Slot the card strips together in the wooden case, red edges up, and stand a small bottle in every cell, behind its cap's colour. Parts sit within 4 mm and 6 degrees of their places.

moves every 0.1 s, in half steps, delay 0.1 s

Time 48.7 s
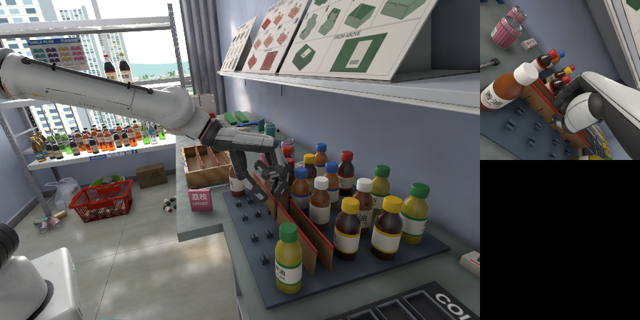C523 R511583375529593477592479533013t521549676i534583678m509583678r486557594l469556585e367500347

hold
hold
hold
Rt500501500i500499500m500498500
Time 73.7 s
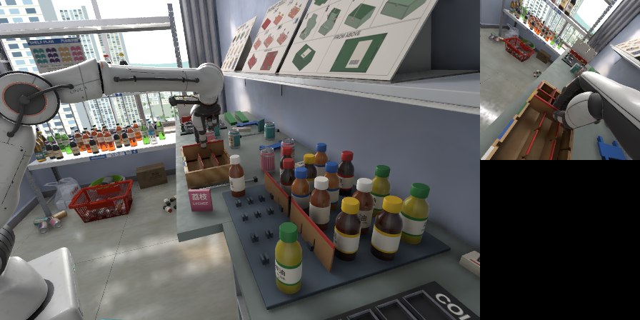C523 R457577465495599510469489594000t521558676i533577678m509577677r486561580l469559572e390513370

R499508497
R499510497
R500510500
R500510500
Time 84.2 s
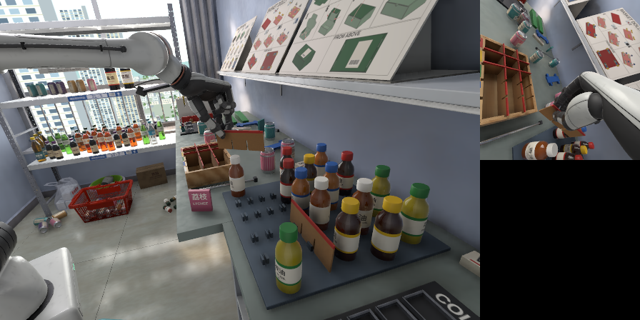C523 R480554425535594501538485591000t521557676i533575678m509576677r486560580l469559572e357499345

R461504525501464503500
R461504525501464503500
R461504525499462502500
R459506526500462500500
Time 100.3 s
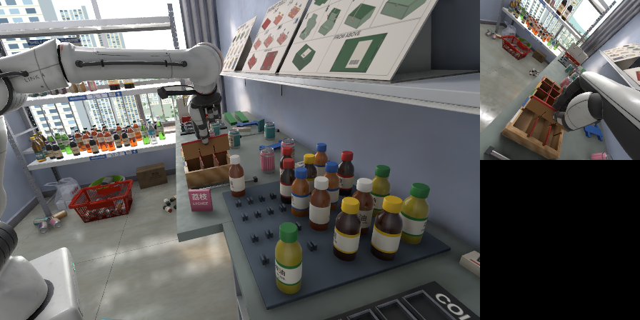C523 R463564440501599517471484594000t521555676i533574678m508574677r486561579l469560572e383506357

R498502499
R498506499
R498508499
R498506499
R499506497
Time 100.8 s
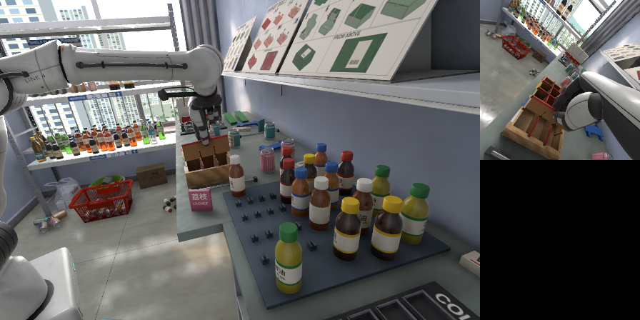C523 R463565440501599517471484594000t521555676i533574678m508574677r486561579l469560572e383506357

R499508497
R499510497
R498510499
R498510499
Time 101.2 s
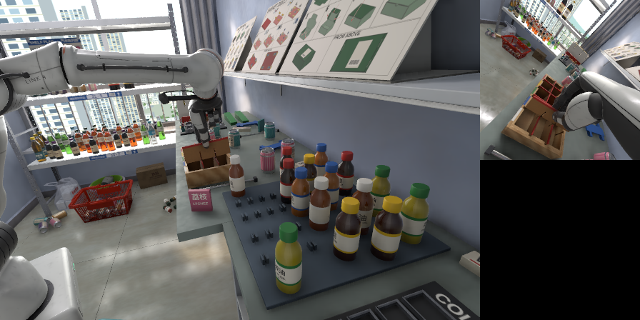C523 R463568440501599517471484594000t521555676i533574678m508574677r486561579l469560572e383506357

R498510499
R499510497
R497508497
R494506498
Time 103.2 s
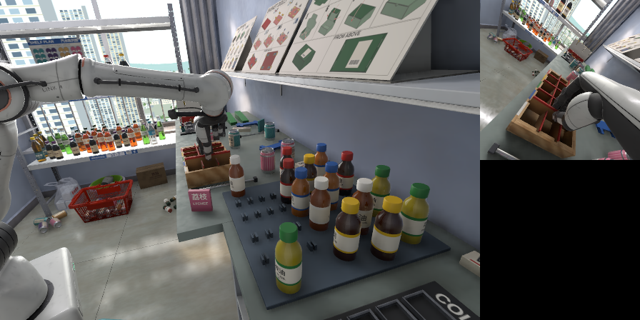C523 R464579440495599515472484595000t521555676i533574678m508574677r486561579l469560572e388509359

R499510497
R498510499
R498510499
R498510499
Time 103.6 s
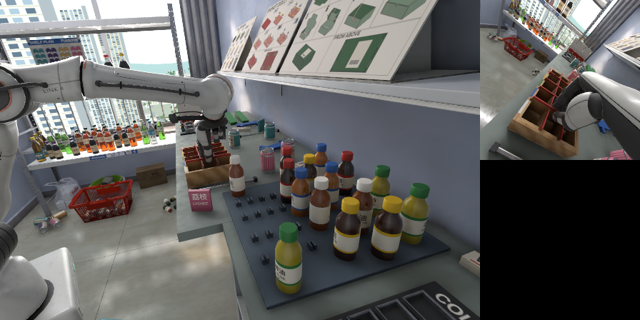C523 R464582440495599515472484595000t521555676i533574678m508574677r486561579l469560572e388509359

R499508497
hold
hold
hold
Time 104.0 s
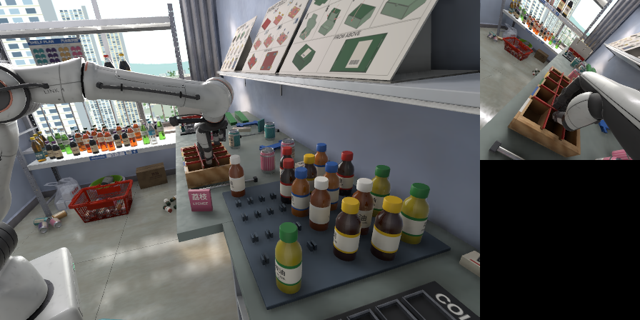C523 R464583440495599515472484595000t521555676i534574678m508574678r486561579l469560572e388509359

R500498500t501512496i499494498m500495498
Rt500499500i500499500m500499500
Ri500501500m500501500
R499496497t500499500i500502500m500502500
R499488497t500499500i500502500m500502500
R498478499t500498500i500503500m500503500
R498474499t500492500i500511500m500509500r500498505l501497503
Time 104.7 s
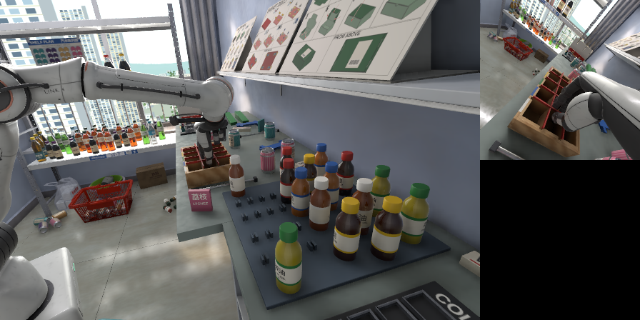C523 R464582440495599515472484595003t521552677i534577678m508577678r486561579l469560572e388509359

R499472497t500487500i500518501m500514500l500498504
R500464496t500485500i500518500m500517500r500498509l501497508
R504456491t500491500i500510499r500498507l500499505
R515450478500504500500i500503499r500500505
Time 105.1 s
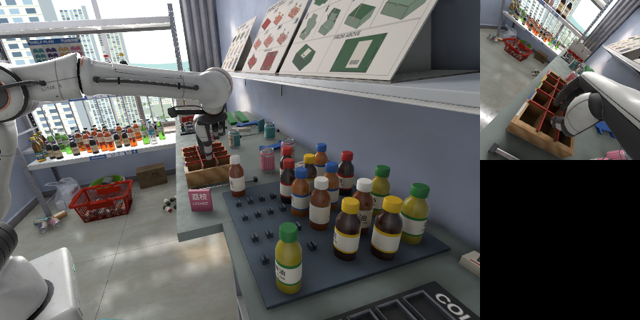C523 R464575440495599515472484595035t521538677i534596678m508594678r486558588l469556579e388509358

R525450467500510500500t500499500r500500503l501500502
R523460466502520501500r500500503l501500502
R516474472503528499500l501500502
R512484477501534498500r500499502l500500502
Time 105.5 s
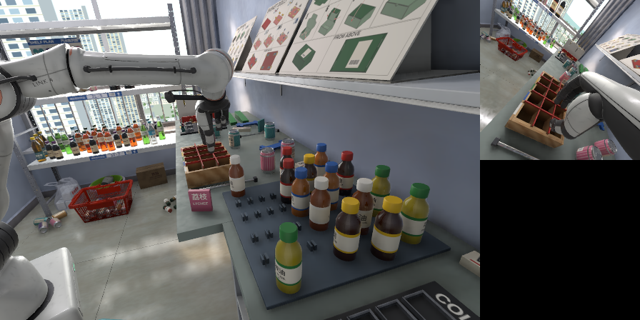C523 R469566434497599517483483597040t521536677i534597678m508597678r486558592l470556582e385507355

R511486479501536498500
R511488479501534498500l500499502
R509490478502534496500
R508492480502534496500
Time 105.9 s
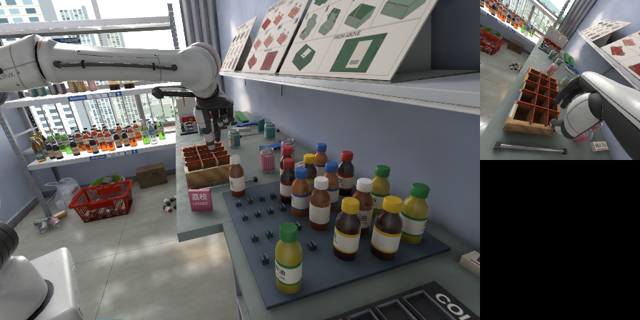C523 R473563429501598518508482598040t521536677i534597678m508597678r486557594l469555584e375503351

R508492482503534497500
R508492482503536497500
R508492482502536496500
R508492482501534498500
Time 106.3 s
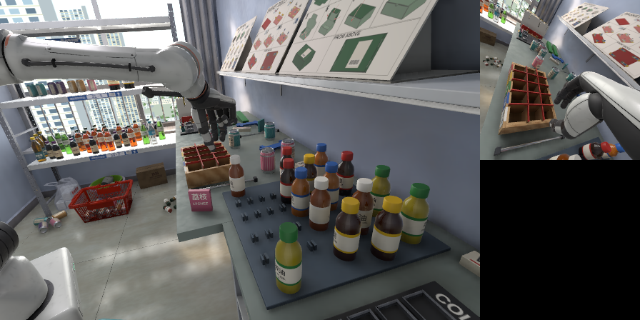C523 R475562425507598519534480592040t521536677i534597678m508597678r486557594l469555585e365500347

R507494483501534498500
R508494482502534496500
R508494482500534496500
R508494482499536497500
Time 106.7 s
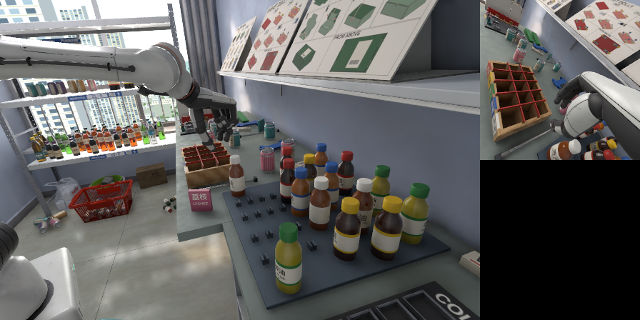C523 R477561421512598517556479580040t521536677i534597678m508597678r486557594l469555585e357499345

R509494482501534498500
R510494480501534498500
R510494480501534498500
R511492479499536497500
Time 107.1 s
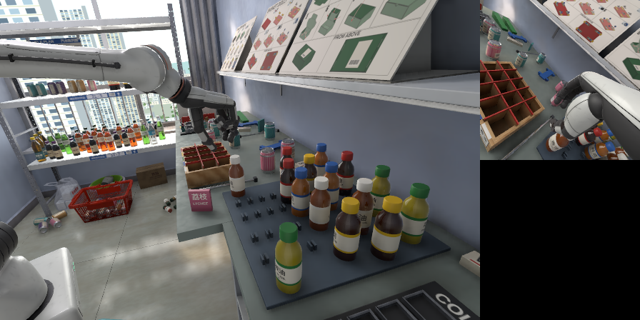C523 R480560417517598514575478562040t521536677i534597678m508597678r486557594l469555585e352499343

R512494477499536497500
R515492474501534498500
R519490471501532498500
R526490459499522497500
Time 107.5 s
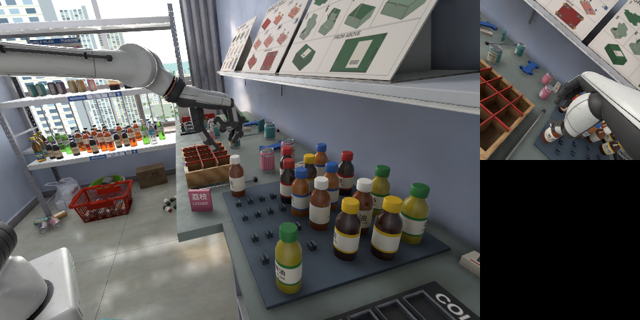C523 R483558412520597511588477540040t521536677i534597678m508597678r486557594l469555585e350498342

R531494450497512497500
R529504456498506499500
R519512471
R509508484
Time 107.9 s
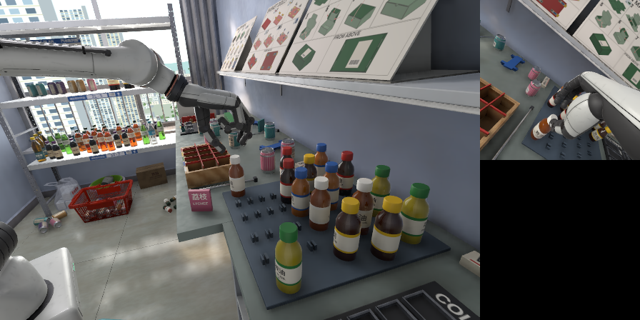C523 R490558403522597509592476532040t521536677i534597678m508597678r486557594l469555585e351499343

hold
hold
hold
hold
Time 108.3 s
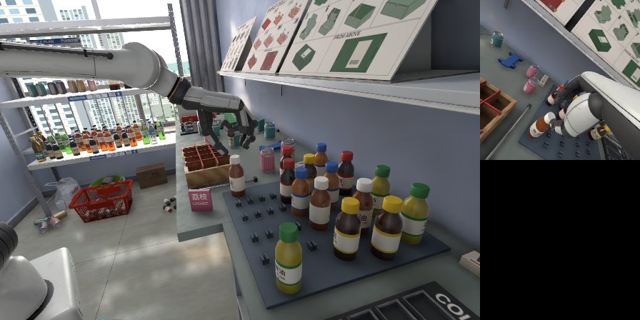C523 R490559402522597509592476533040t521536677i534597678m508597678r486557594l469555585e351499343

R497524501t500503500i500498500m501497500
R497550503t500505500i500496500m501495500
R498558504t500505500m500495500
R500544500t500504500i500496500m500495500
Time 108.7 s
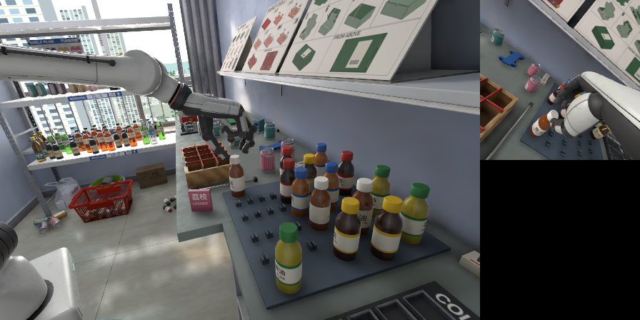C523 R490566402522597508592476533033t521540677i534594678m509593678r486557594l469555585e352499343

R498524499t500504500i500496500m500495500
Rt500499500i500496500m500495500
R498498499i500496500m500495500
Ri500496500m500495500
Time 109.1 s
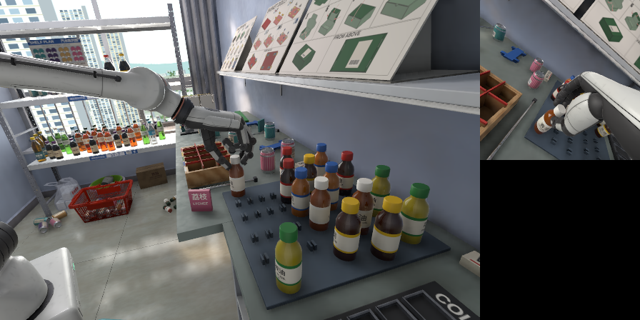C523 R490570402522597508592476533025t521542677i534589678m509587678r486557594l469555585e352499343

Ri500496500m500499500
Ri500496500m500501500
Ri500496500
Ri500495500
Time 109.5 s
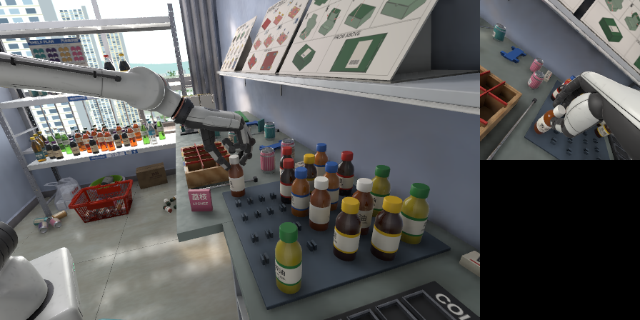C523 R490570402522597508592476533023t521540677i534584678m509586678r486557594l469555585e353499343

Rt501507499i499498499m500496499r500500499l501500499
R498498499t501512498i499497499m499494498r500500496l501501496
R498490499t501510498i499498499m500496498
R499478497t501509497i499496498m500496498r500500496l501501496
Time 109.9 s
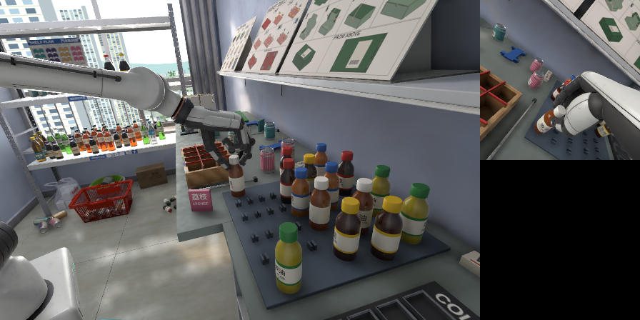C523 R490570402522597508592476532020t521543677i534583678m509584678r486557591l470556582e352499343

R501468498t500511497i499495498m500495498r500500496l501501496
R499460497t501512497i499494498m499494498r500500496
R499444491t501514496i499493498m499493497r500501496l500501497
R502428486t501516496m500492497r499501496l500501497
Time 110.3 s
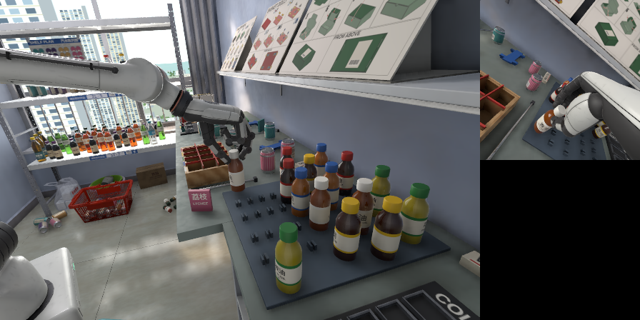C523 R490564402522597508592476533019t521543676i534583678m509584678r486557586l470557577e351499343

R499418487t501517495i498492497r499501496l500501497
R495420496500498500500t501518495i498491497m500491496r499501496l500501497
R494432510
R490448528r500502498l500501498
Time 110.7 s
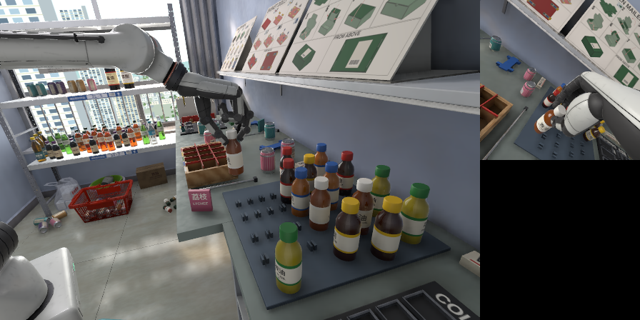C523 R490547400523597509591476533018t521544676i533582677m509584677r486558581l469559573e351498342

R482466555503498499500
R475478576
R471490592501498498500r499502499
R469500600503498499500
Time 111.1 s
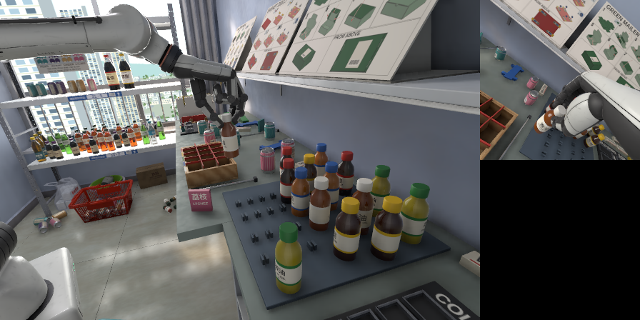C523 R486541414523597510591475534018t521543676i533582677m509584677r486560580l469559572e352499344

R470512598
R472520588
R478524564
R487520538
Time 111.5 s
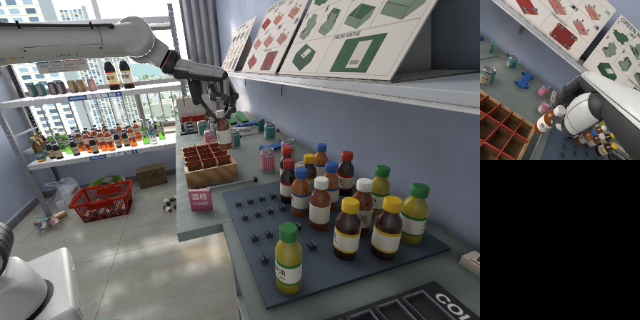C523 R480544434523597510591475534018t521543676i533582677m509584677r485561579l469560572e356499347

R493510517
R498502504502498501500
hold
hold
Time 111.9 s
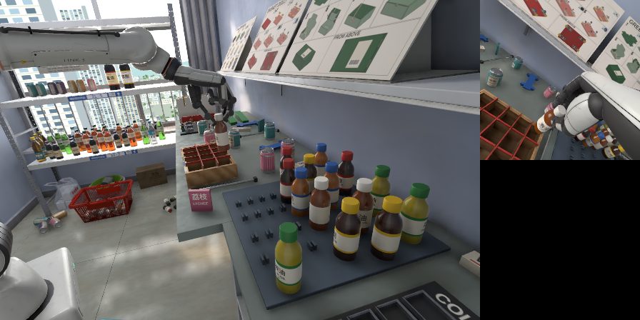C523 R479547438523597511590475535018t521543676i533582677m509584677r485561579l469560572e357499348

R498514499498500504500
R498532499496500505500
R500544500496500505500
R500544500
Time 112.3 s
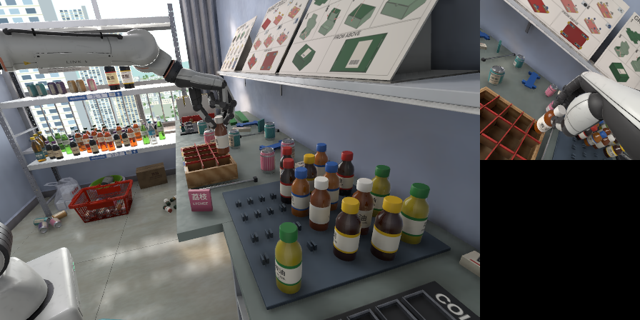C523 R478552438521597509591478535018t521543676i533582677m509584677r485561579l469560572e358499349

R498548499
R498554499
R499556497
R499554497
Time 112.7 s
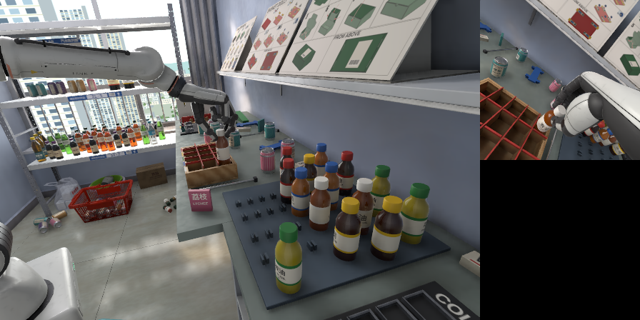C523 R478563438520598508591478535018t521543676i533582677m509584677r485561579l469560572e359499350

R499538497
R498524499
hold
R499502497t500517495i499492497
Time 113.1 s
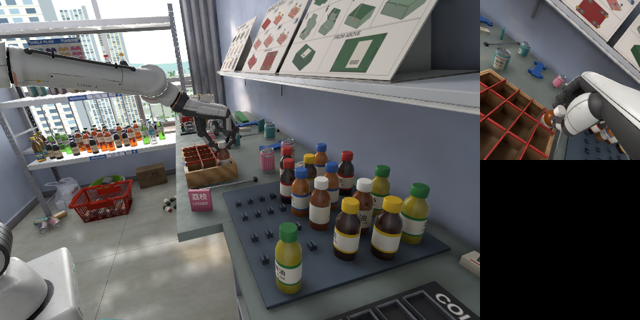C523 R478571438520598509591478535018t521544676i533582678m509584677r485561579l469560572e359499350

hold
hold
Rt500513497i499494499m499493498
Rt500504499i499498499m500498499
Rt500499500i500501500m500501500
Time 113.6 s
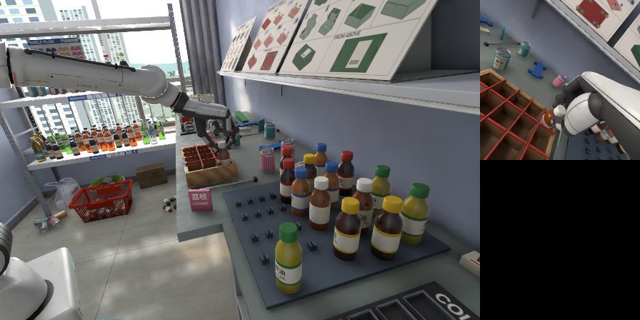C523 R478571438520598509591478535019t521543676i534583678m509584678r485561579l469560572e359499350

R499498497t500499500
R499486497t500498500i500502500m500502500
R499474497t500498500i500502500m500502500
R501462498t500495500i500507500m500507500r500499502l500499502
R499460497t500491500i500512500m500510500
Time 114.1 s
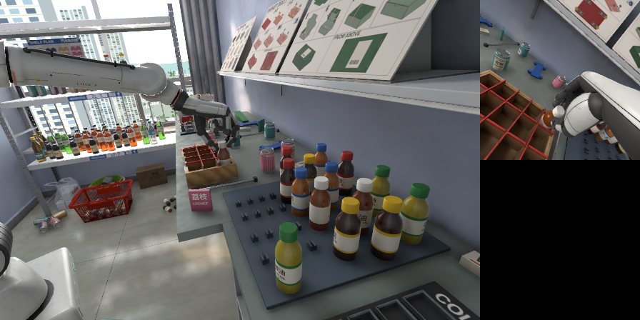C523 R478567438520598509591478535025t521540676i534586678m509587678r485561579l469559572e359499350

R501464492t500494500r500497508l501497507
R503470482t500499500r500498506l501499504
R511482457t500503500i499501500l501498507
R519488432m500501500r500500503l501499506
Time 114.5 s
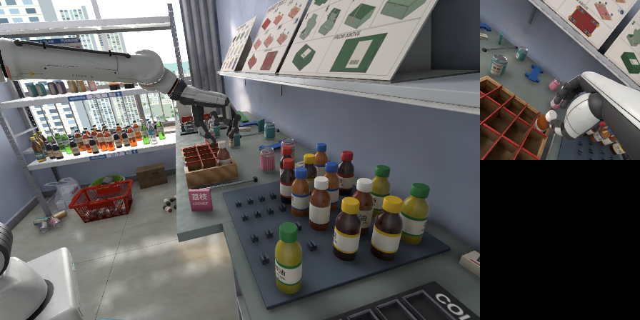C523 R479561436520598509591478535041t521534676i534597678m509597678r485558587l469557578e357499348

R524492410500502500500t500501500
R527494399500504500500r500500503
R529496393500506500500r500500503l501500501
R531496394500506500500r500500503
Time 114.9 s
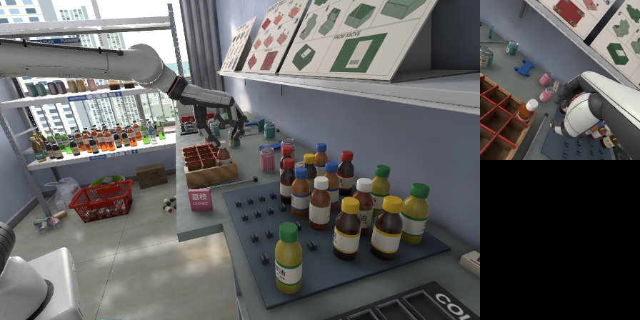C523 R485559416520598509592478534040t521536676i533597678m509597678r486558590l469556584e353499344

R529494397498506499500r500500503
R528496395498508499500
R529498393498508499500
R530496396498508499500
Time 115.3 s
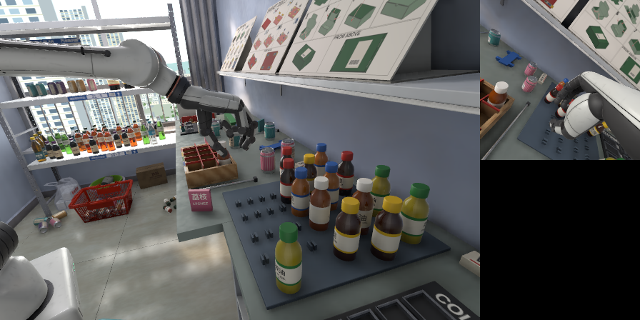C523 R492559393521597508593478529040t521536676i533597678m509597678r486557594l470556584e351498342

R529496397499508497500
R528496395499508497500
R528496395498508499500
R529496397498508499500
